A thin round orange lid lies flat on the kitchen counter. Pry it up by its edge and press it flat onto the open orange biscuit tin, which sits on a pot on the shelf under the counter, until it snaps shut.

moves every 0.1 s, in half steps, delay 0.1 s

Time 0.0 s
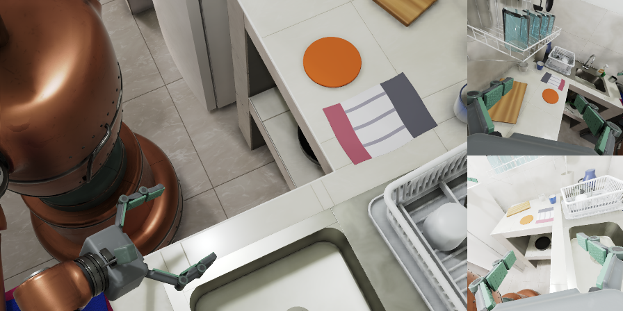C568 R467747319568549555560505421138e375782255 L523714493554547431422497437138e404712542

hold
R500498514501500506500
R503496538502500514500
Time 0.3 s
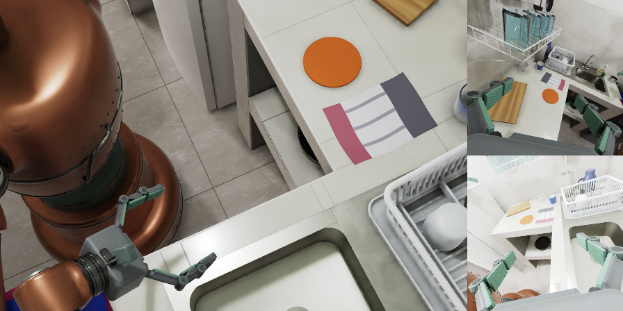C568 R467747319568549555560505421138e375782255 L523714493554547431422497437138e404712542

R504492570502500524500
R505490601502500534500
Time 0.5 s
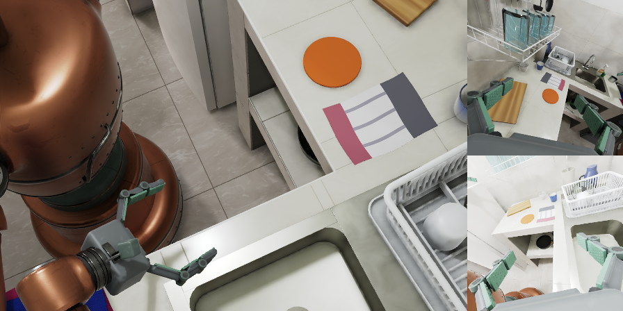C568 R467747322566552555560508421138e376780255 L523714493555547431422497437138e404712542

R507490621499504541500e607396510
R509490630497508541500
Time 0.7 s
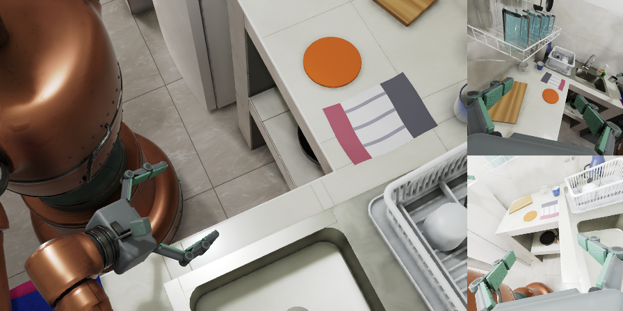C568 R468746331560558555559515421138e382773254 L523714493555547431422497437138e404712542

R511492632495512540500
R513494634492514538500
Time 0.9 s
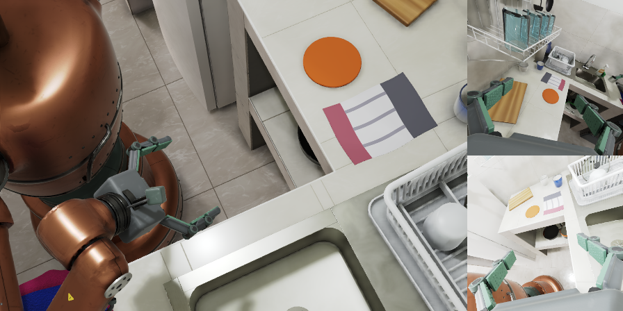C568 R469745345552567552553522418138e398759257 L523714493555547431422497437138e404712542

R515496633490518534500 L498498500
R519498633489522532500
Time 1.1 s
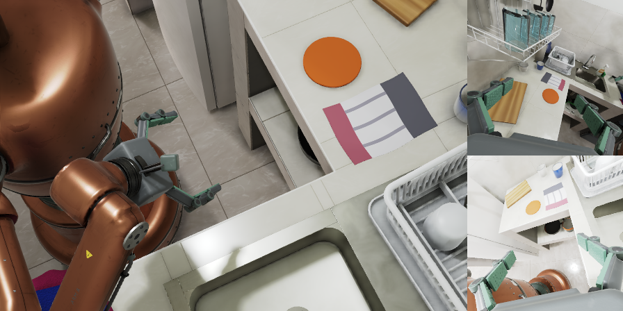C568 R470745353548572550549525416138e404755260 L523714493555547431422497437138e404712542

R523502632487526529500
R527506631486530527500
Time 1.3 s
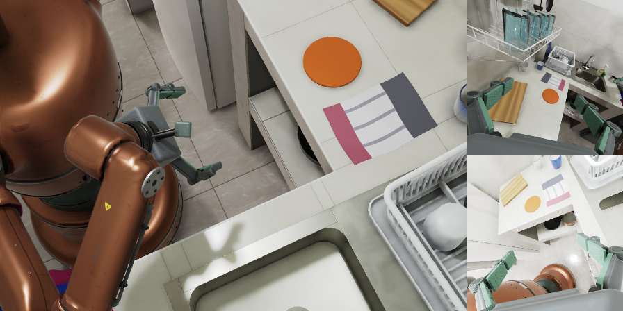C568 R472745364544579544540526412138e416746267 L523714493555547431422497437138e404712542

R531510629486532523500
R536516626485536519500
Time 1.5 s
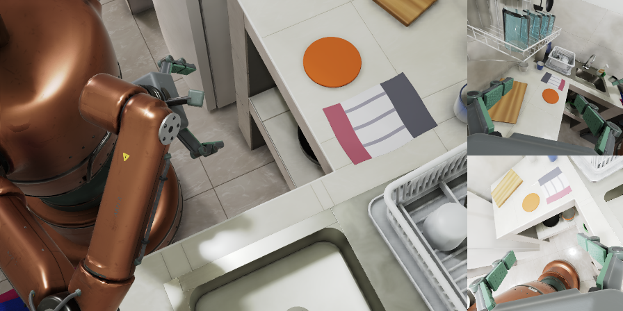C568 R474745375541584537530526408138e427737277 L523714493555547431422497437138e404712542

R542522623484538515500
R549528617484540513500
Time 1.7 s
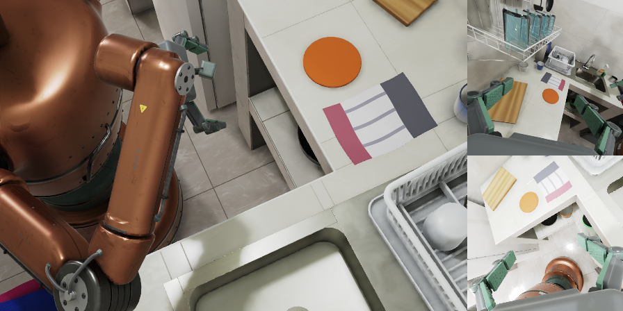C568 R477747386539588528519523404138e435730288 L523714494555547431422497437138e404712542

R556536612483540507500
R561542607482540503500
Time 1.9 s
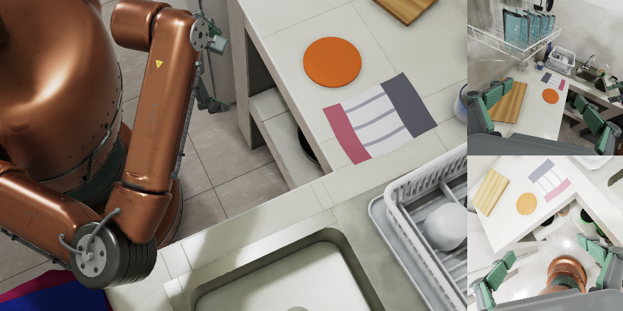C568 R482749396538591519506518402138e442724301 L523714494555547431422497437138e404712542

R568550600483538497500
R575558592482536491500
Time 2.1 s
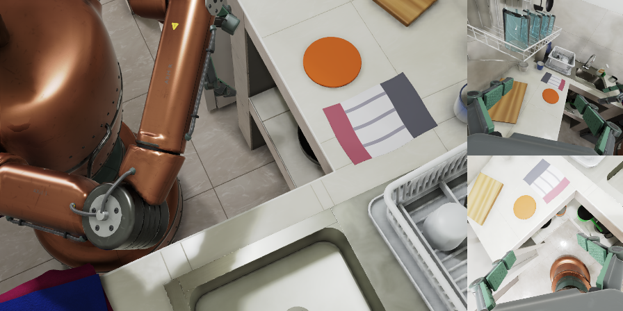C568 R487753405538592509495512401138e447719314 L523714494555547431422497437138e404712542

R582566583483530485500
R586570572482526479500
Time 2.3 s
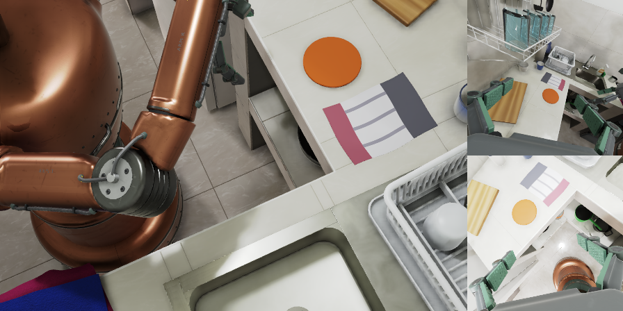C568 R493758413541591500484507402138e450717326 L523714494555547431422497437138e404712542

R590574563483518474500
R593578555484512468500
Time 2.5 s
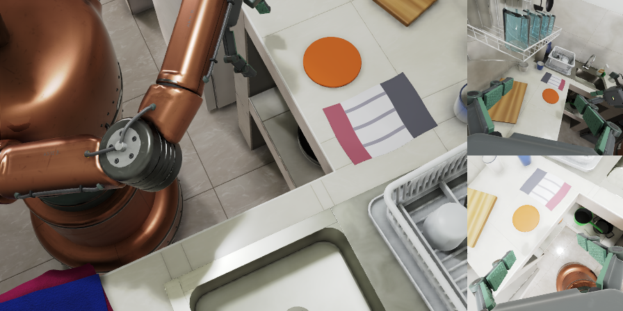C568 R501764419545589492477502403138e452717338 L523714494555547431422497437138e404712542

R597582546486506464500
R598586538485500460500
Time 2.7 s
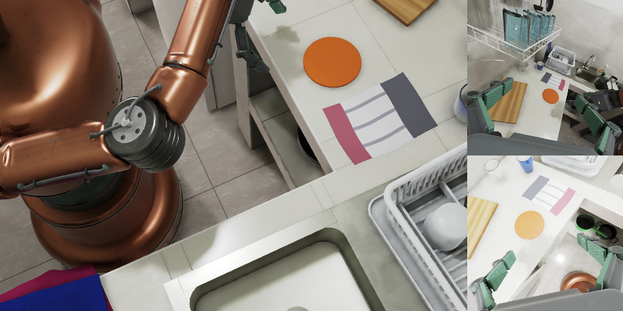C568 R509770424552584485473500404138e453718347 L523714494555547431422497437138e404712542

R599588529486494458500
R595588522490490457500
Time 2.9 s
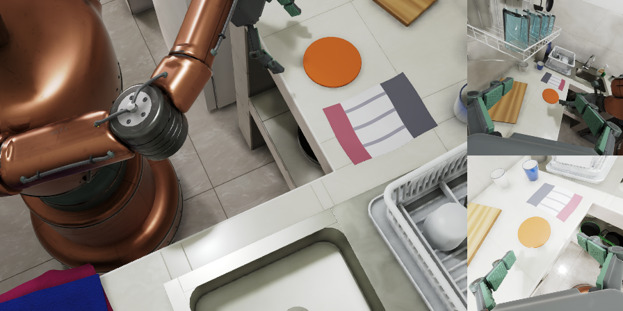C568 R517778427561577481473498404138e453721354 L523714494555547431422497437138e404712542

R588582515493486459500
R579576509496486464500
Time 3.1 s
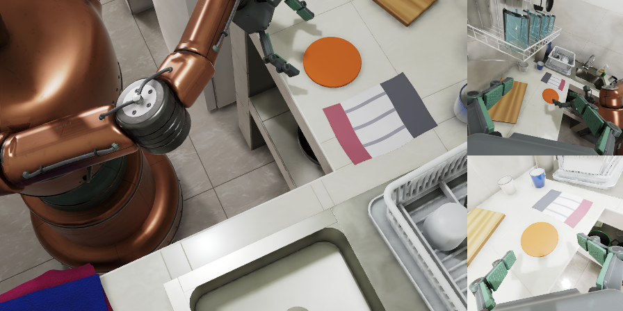C568 R525785428570568480474498403138e454725359 L523714494555547431422497437138e404712542

R562562505497486472500
R547550502500490480500
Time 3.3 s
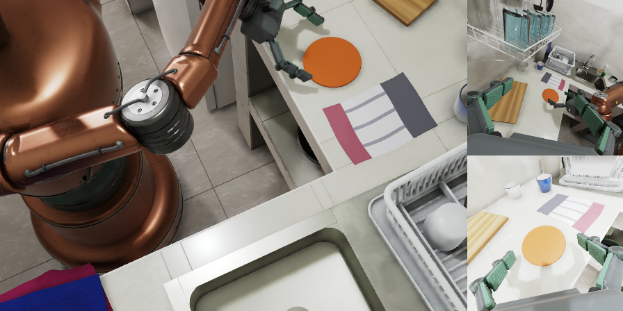C568 R532791429578560481478499402138e455729360 L523714494554547431422497437138e404712542

R528532499
R514518498
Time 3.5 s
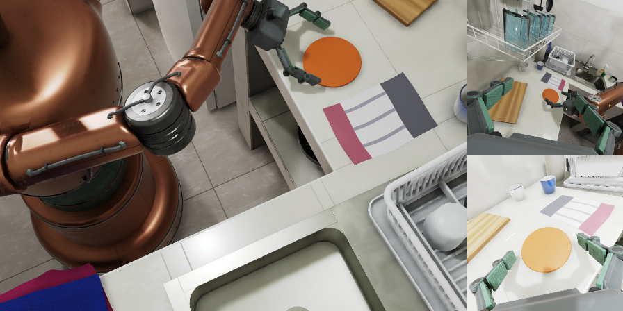C568 R535795430582555483480500402138e456732361 L523714494554547431422497437138e404712542

R504506497500498498500
hold
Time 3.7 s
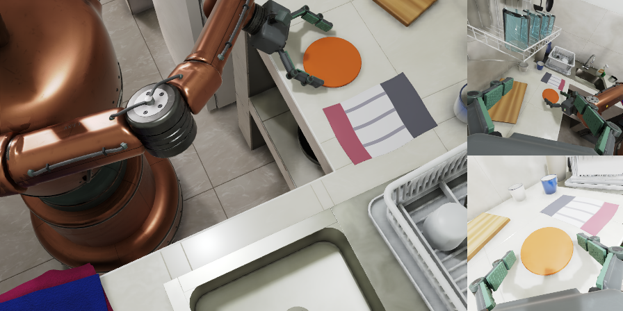C568 R537796429582554484481500402138e456733361 L523714494554547431422497437138e404712542

hold
hold
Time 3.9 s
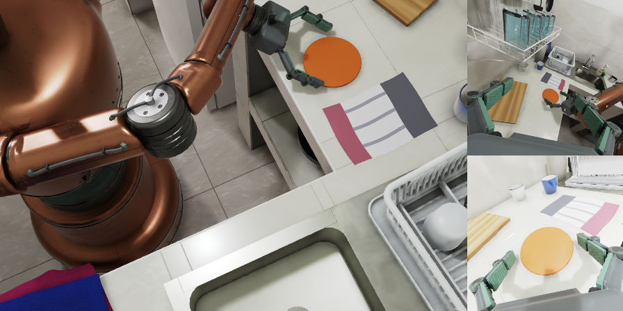C568 R537797429583554484482500402138e456734361 L523714494554547431422497437138e404712542

hold
hold
hold
R500498498
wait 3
R498500500
R498502500
R496506501
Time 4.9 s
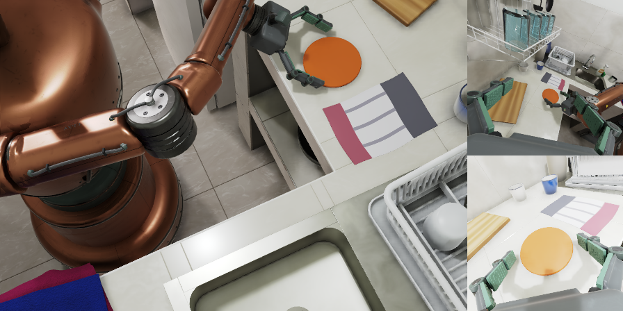C568 R537796429583554484482500402138e456734360 L523714494554547431422497437138e404712542

R496508501
R494508501
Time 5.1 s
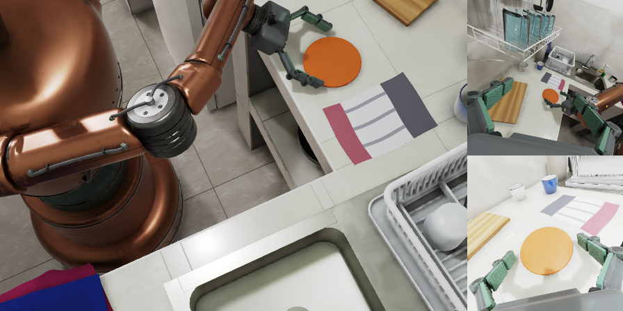C568 R536797429583554484482500402138e456734361 L523714494554547431422497437138e404712542

R496508503
R496508503
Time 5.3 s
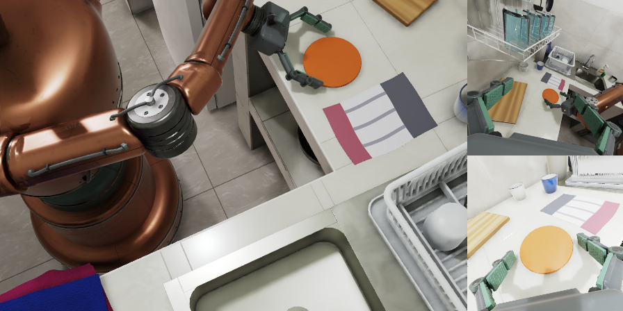C568 R536798429583554484482500402138e456734361 L523714494554547431422497437138e404712542

R496510501
R498512500
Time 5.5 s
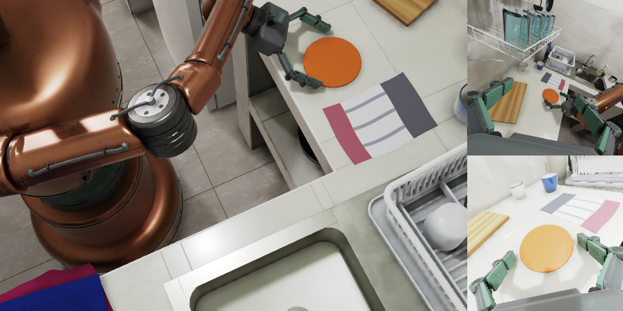C568 R536798430583554484482500402138e456735361 L523714494554547431422497437138e404712542

R498514498
R500514500
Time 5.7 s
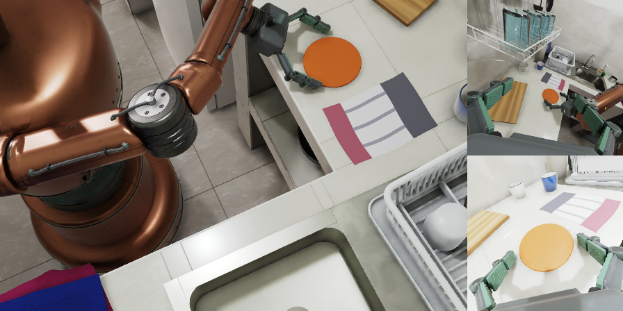C568 R536799430583554484481500402138e456735361 L523714494554547431422497437138e404712542

R500514498
R498514500
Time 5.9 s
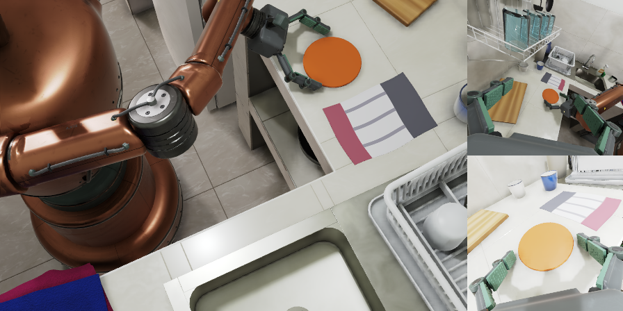C568 R536801430583554484482500402138e456736361 L523714494554547431422497437138e404712542

R498498498
hold
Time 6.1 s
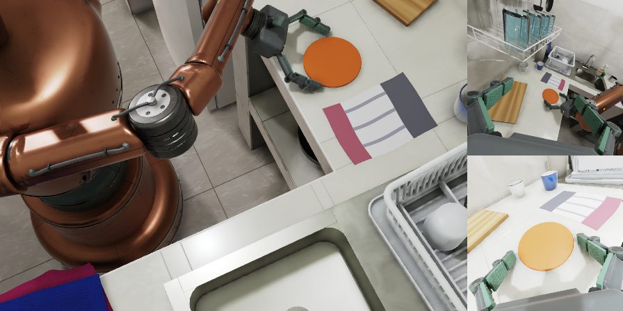C568 R536801430583554485482500402138e457736361 L523714494555547431422497437138e404712542

hold
hold
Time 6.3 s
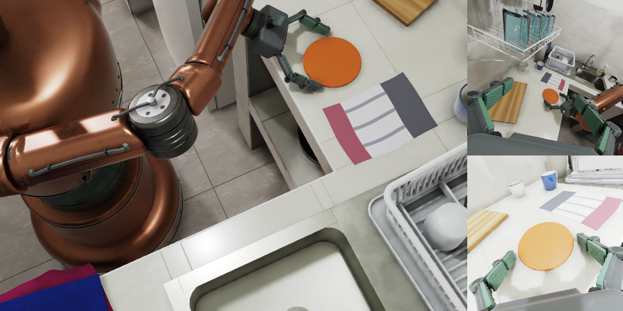C568 R536801430583554485482500402138e457736361 L523714494554547431422497437138e404712542

hold
hold
R511500496
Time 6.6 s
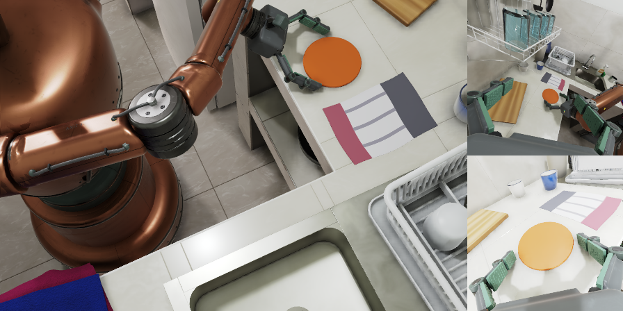C568 R536801430583554484482500402138e457736361 L523714494554547431422497437138e404712542

R523498494
R531498492
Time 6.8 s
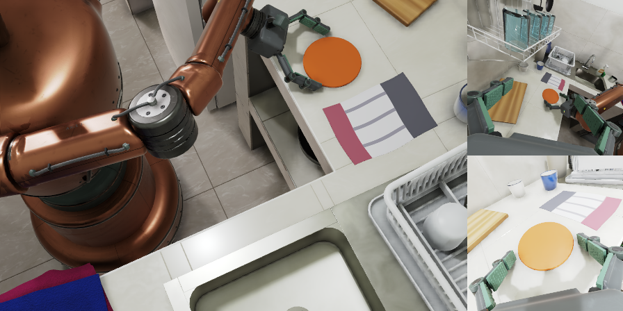C568 R536801430583554484482500402138e457736361 L523714494554547431422497437138e404712542

R530498495
R524498496
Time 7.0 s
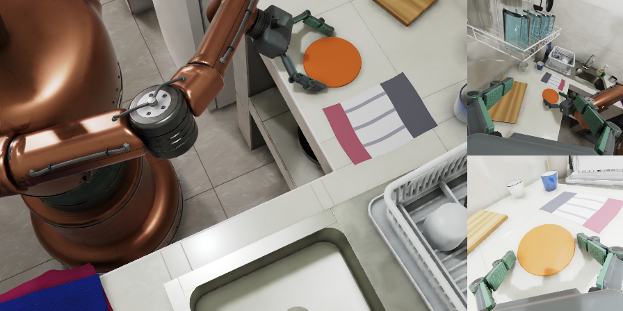C568 R539801429582554484481500402138e457737361 L523714494554547431422497437138e404712542

R516498497502500500478
hold
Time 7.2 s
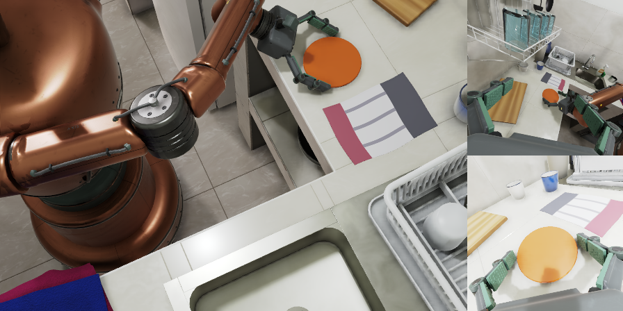C568 R541801429582554484481500402138e457737362 L523714494554547431422497437138e404712542

hold
hold
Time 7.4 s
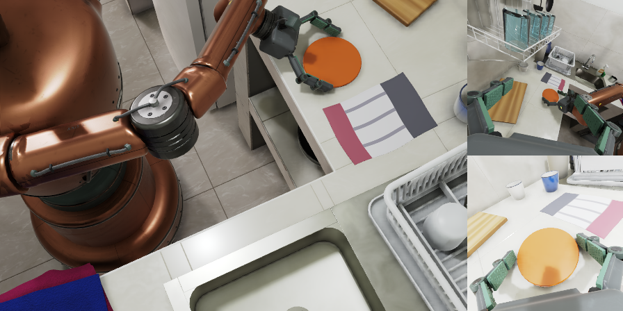C568 R542801429582554484481500402135e457738362 L523714494554547431422497437138e404712542

hold
hold
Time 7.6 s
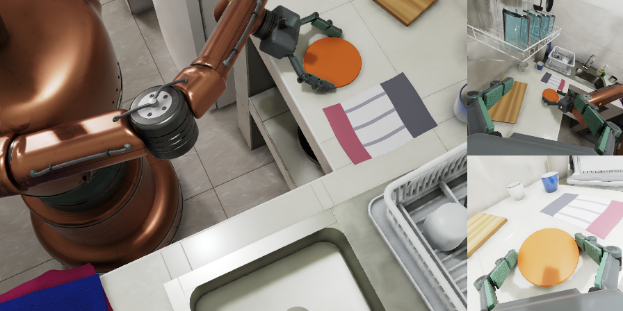C568 R542800429582554484481500402131e457737362 L523714494554547431422497437138e404712542

hold
hold
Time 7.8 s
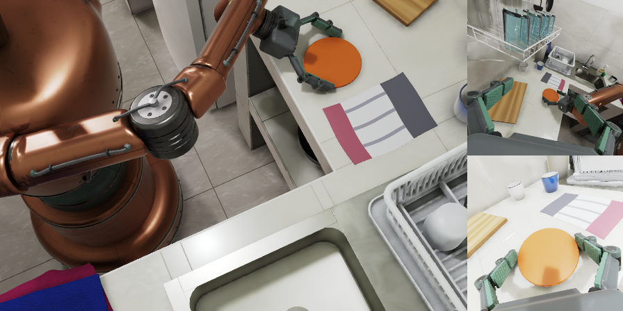C568 R542800429582554484481500402131e457737362 L523714494554547431422497437138e404712542

R500498500492498501500
R500492500486498502500
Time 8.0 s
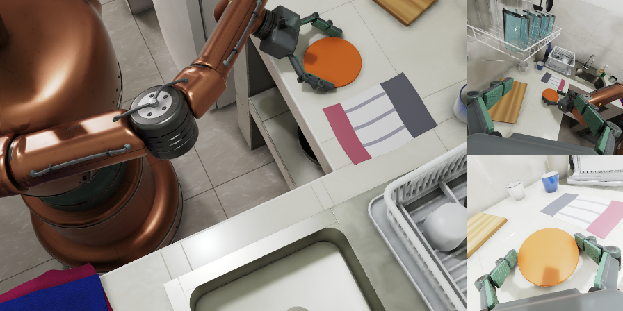C568 R542800429582554484481500402131e457737362 L523714494554547431422497437138e404712542

R500486502476500504500
R499484504472500505500
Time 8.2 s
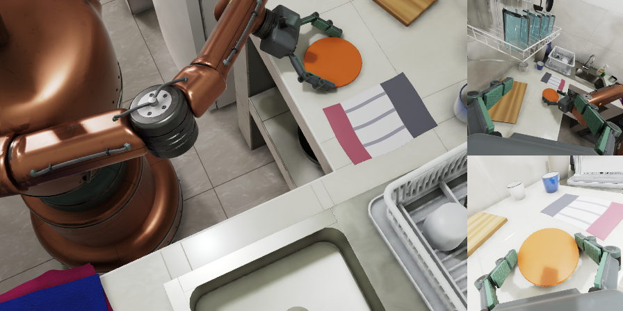C568 R542800429582554483482497402130e457737363 L523714494554547431422497437138e404712542

R501480504468500506500
R497478505468500506500
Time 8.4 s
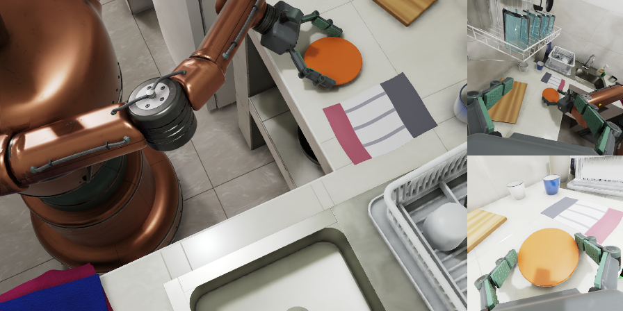C568 R542798429581554479482490402130e456736366 L523714494554547431422497437138e404712542

R480472500478504504500
R456464490494508501500
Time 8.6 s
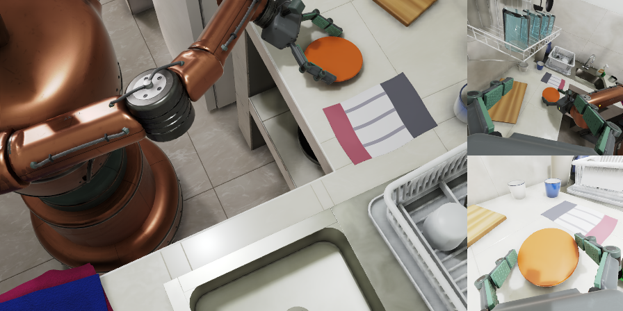C568 R542797430580554474482480404130e454736371 L523714494554547431422497437138e404712542

R424458475510514496500
R398460461519520495500
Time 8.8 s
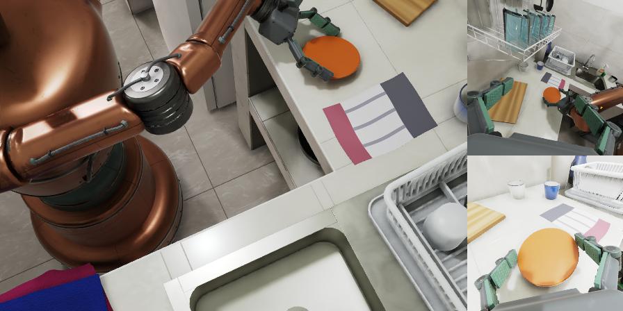C568 R539794429579553470481476405130e454734372 L524714494554547431422497437138e404712542

R378470454523522494500
R369480450523522494500
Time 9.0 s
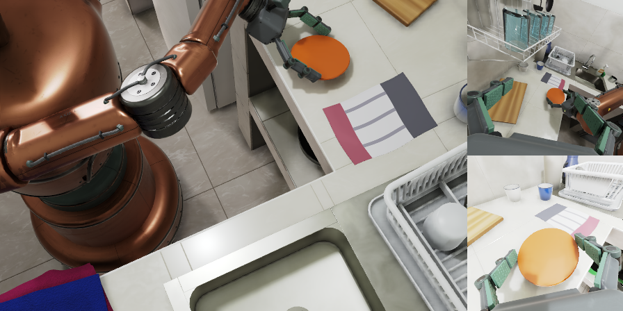C568 R532791427579553470476481405130e454729367 L523714494554547431422497437138e404712542

R367492448521520494500
R367502448519518495500
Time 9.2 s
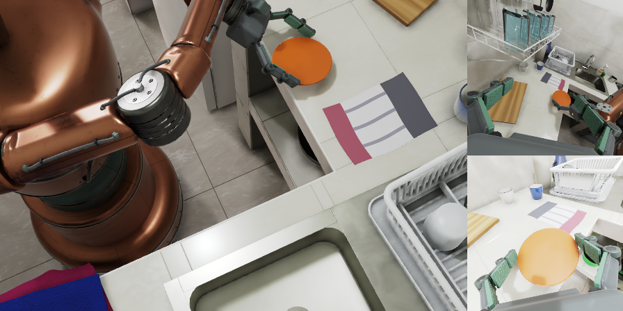C568 R521789423578554469470489405130e454725362 L523714494554547431422497437138e404712542

R371518449515512495500e494472468
R378538450511508494500e484454491
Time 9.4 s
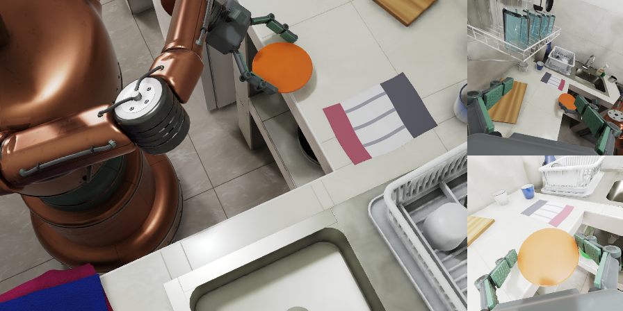C568 R510789418578554469466495406130e454723357 L523714494554547431422497437138e404712542

R396566451505506495500e485464517
R419594455499504496500e496500533
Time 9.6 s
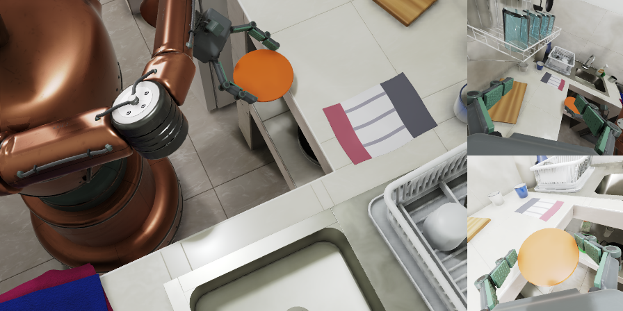C568 R499791414578554469464500407130e453720355 L523714494554547431422497437138e404712542

R454616459494504499500e510540535
R486628464492506501500
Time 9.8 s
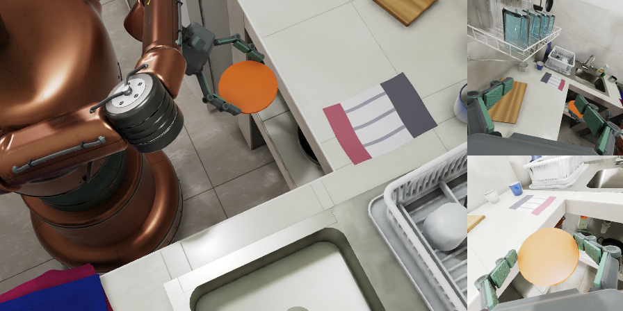C568 R492798411579553469463501407130e452718358 L523714494554547431422497437138e404712542

R513632467492506501500
R529632469492506501500
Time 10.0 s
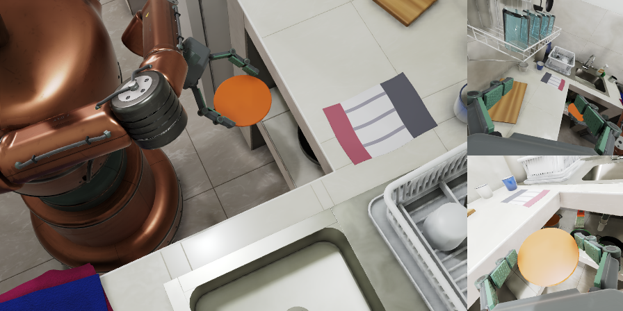C568 R490809407579552466461498408130e453724361 L523714494554547431422497437138e404712542

R543628468494506501500
R551624467496504501500
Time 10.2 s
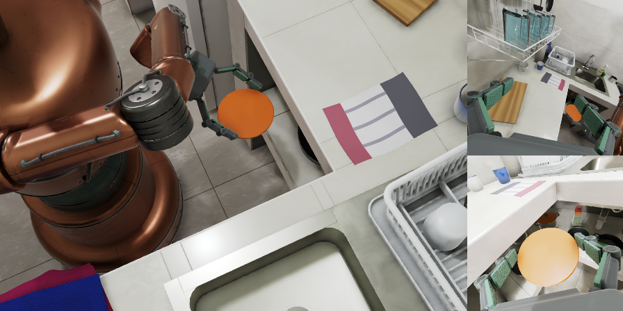C568 R492820405578551463459496409130e455732363 L523714494554547431422497437138e404712542

R559620465498502500500e511584504
R563620465
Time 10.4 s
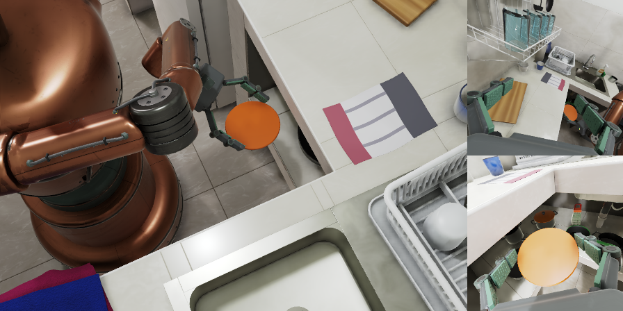C568 R496831402577550461458494410130e457740364 L523714494554547431422497437138e404712542

R567616464500496502500
R569614464502494502500
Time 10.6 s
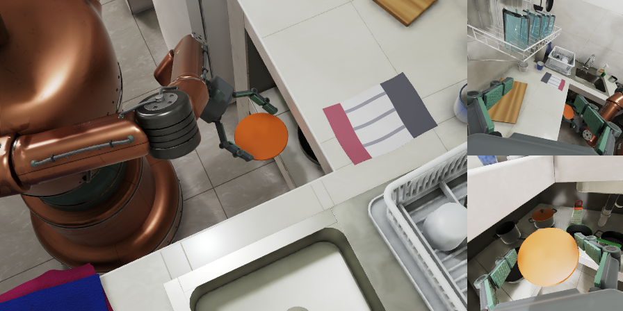C568 R501841399577550460457494410130e457747364 L523714494554547431422497437138e404712542

R572612461504488501500
R576610460507484503500
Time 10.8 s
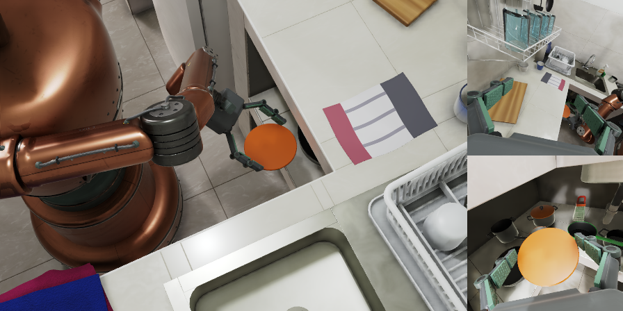C568 R507851396577550461458493409130e458753363 L523714494555547431422497437138e404712542

R578608460509476503500e503560457
R580604460509472503500e500554453
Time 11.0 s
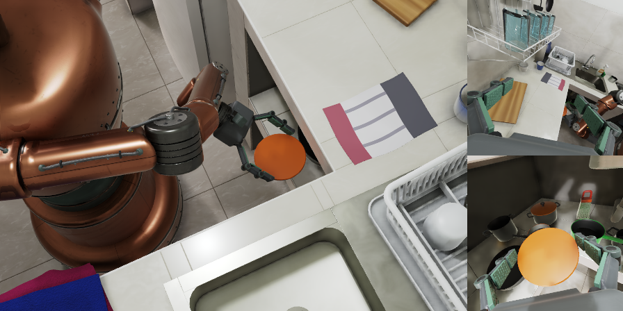C568 R514860393578551464462494408130e458760360 L523714494555547431422497437138e404712542

R573592463509468503500e500546453
R563576467509470503500e498538456
